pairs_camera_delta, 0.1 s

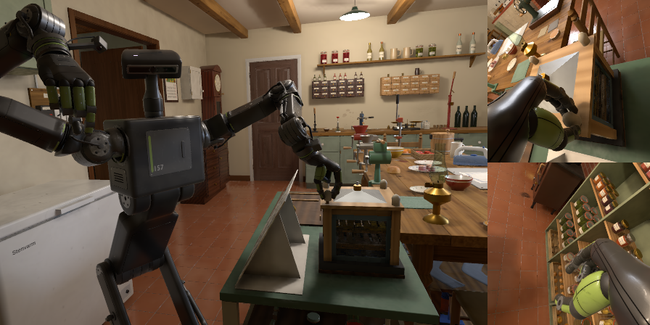R -298 -63 605, 4 98 17, 71 9 -70, 22, tips 15 21 124, 15 72 125, 6 43 74, -10 40 66, -21 39 60. L 251 96 980, 5 98 20, -95 11 -29, 15, tips 15 -32 124, 24 -61 125, 6 -62 125, -10 -42 56, -22 -42 51. Base. Camera 514, -4 -98 -17

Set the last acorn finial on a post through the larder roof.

R: position x=+0 y=+0 z=+0 grip=-1 thumb thumb_x=+0 thumb_y=+0 thumb_z=+0 index index_x=+0 index_y=+0 index_z=+0 middle middle_x=+0 middle_y=+0 middle_z=+0 ring ring_x=+0 ring_y=+0 ring_z=+0 little little_x=+0 little_y=+0 little_z=+0 | L: position x=+0 y=+7 z=+2 grip=-14 thumb thumb_x=+1 thumb_y=-9 thumb_z=-2 index index_x=-1 index_y=+4 index_z=-1 middle middle_x=+0 middle_y=+5 middle_z=-2 ring ring_x=+0 ring_y=+0 ring_z=+1 little little_x=+0 little_y=+0 little_z=+0 | base forward=+0 left=+0 turn_left=+0.0
